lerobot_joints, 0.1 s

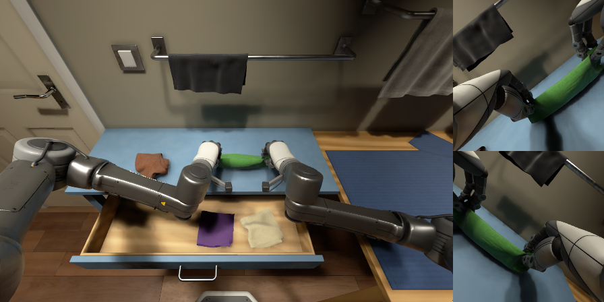R joints 29 50 -64 126 -17 -68 80, 584 -148 883, 47 6 -88, 87 14 47, 0, tips 18 45 134, 25 59 136, 7 59 135, -11 54 132. L joints 61 41 -97 122 -12 -85 107, 583 38 883, 47 -6 -88, -87 14 -47, 0, tips 18 -46 133, 25 -60 135, 6 -60 134, -11 -56 131. Torso joints 714. Base. Head 0 47. Camera 135 -1 1412, 68 0 -73, 0 -100 0
{"right_j1.pos": 28.9, "right_j2.pos": 49.6, "right_j3.pos": -63.6, "right_j4.pos": 126.1, "right_j5.pos": -17.5, "right_j6.pos": -68.1, "right_j7.pos": 79.8, "right_grip.pos": 0, "right_thumb_x.pos": 17.6, "right_thumb_y.pos": 44.8, "right_thumb_z.pos": 133.7, "right_index_x.pos": 24.7, "right_index_y.pos": 58.7, "right_index_z.pos": 135.7, "right_middle_x.pos": 6.8, "right_middle_y.pos": 59.4, "right_middle_z.pos": 135.2, "right_ring_x.pos": -10.9, "right_ring_y.pos": 53.5, "right_ring_z.pos": 131.6, "left_j1.pos": 60.6, "left_j2.pos": 41.3, "left_j3.pos": -97.3, "left_j4.pos": 122.3, "left_j5.pos": -12.1, "left_j6.pos": -85.0, "left_j7.pos": 106.7, "left_grip.pos": 0, "left_thumb_x.pos": 17.9, "left_thumb_y.pos": -45.8, "left_thumb_z.pos": 132.8, "left_index_x.pos": 24.7, "left_index_y.pos": -60.1, "left_index_z.pos": 134.9, "left_middle_x.pos": 6.3, "left_middle_y.pos": -59.5, "left_middle_z.pos": 134.5, "left_ring_x.pos": -11.0, "left_ring_y.pos": -56.1, "left_ring_z.pos": 131.2, "t1.pos": 713.9, "forward.pos": 0.0, "left.pos": 0.0, "turn_left.pos": 0.0, "pan.pos": 0.0, "tilt.pos": 47.0}

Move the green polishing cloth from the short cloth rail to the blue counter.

{"right_j1.pos": 27.9, "right_j2.pos": 49.4, "right_j3.pos": -64.1, "right_j4.pos": 126.4, "right_j5.pos": -18.4, "right_j6.pos": -68.3, "right_j7.pos": 80.1, "right_grip.pos": 0, "right_thumb_x.pos": 18.6, "right_thumb_y.pos": 54.8, "right_thumb_z.pos": 130.7, "right_index_x.pos": 23.5, "right_index_y.pos": 50.9, "right_index_z.pos": 132.8, "right_middle_x.pos": 6.5, "right_middle_y.pos": 57.1, "right_middle_z.pos": 133.9, "right_ring_x.pos": -10.9, "right_ring_y.pos": 53.5, "right_ring_z.pos": 131.6, "left_j1.pos": 60.2, "left_j2.pos": 41.1, "left_j3.pos": -98.3, "left_j4.pos": 122.8, "left_j5.pos": -12.5, "left_j6.pos": -85.6, "left_j7.pos": 107.3, "left_grip.pos": 0, "left_thumb_x.pos": 17.9, "left_thumb_y.pos": -52.9, "left_thumb_z.pos": 130.7, "left_index_x.pos": 23.8, "left_index_y.pos": -55.1, "left_index_z.pos": 133.0, "left_middle_x.pos": 6.2, "left_middle_y.pos": -58.2, "left_middle_z.pos": 134.1, "left_ring_x.pos": -11.0, "left_ring_y.pos": -56.0, "left_ring_z.pos": 131.2, "t1.pos": 714.0, "forward.pos": 0.0, "left.pos": 0.1, "turn_left.pos": 0.0, "pan.pos": -0.2, "tilt.pos": 47.1}
